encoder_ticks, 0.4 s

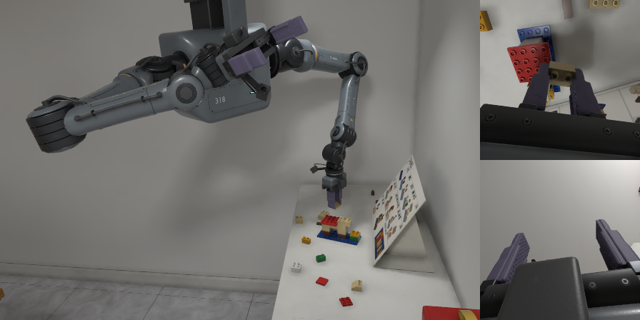R joints 69 68 -64 131 20 -60 85, 583 -264 808, 97 -3 23, 6 -93 -36, 94. L joints 13 80 -86 117 -21 -35 105, 126 385 123, 0 0 -100, -7 100 0, 30. Torso joints 612. Base. Camera 1076 -701 848, -78 53 -34, 59 80 -10
2837,2819,1321,3544,2270,1363,3014,94,2198,2962,1066,3382,1813,1650,3248,30,612,0,0,2048

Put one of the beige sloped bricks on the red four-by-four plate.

2836,2819,1319,3545,2274,1364,3011,94,2231,2886,1092,3366,1726,1605,3508,1,612,0,0,2048
